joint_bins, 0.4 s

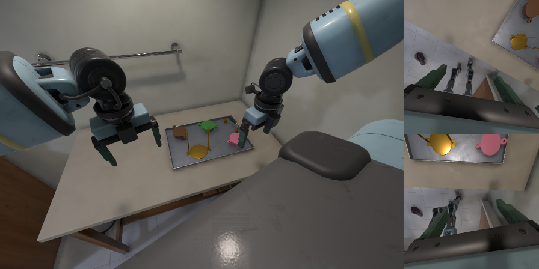R joints 3 139 -8 131 120 -44 31, 322 -382 1043, 0 0 -100, 0 -100 0, 110. L joints 111 8 -84 90 -84 96 -97, 431 -32 1091, 0 0 -100, 0 -100 0, 110. Torso joints 484. Base. Camera 125 -45 1408, 59 -38 -71, -54 -84 0

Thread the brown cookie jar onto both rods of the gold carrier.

130 128 126 129 127 128 128 255 128 128 128 130 128 128 130 255 128 210 151 150
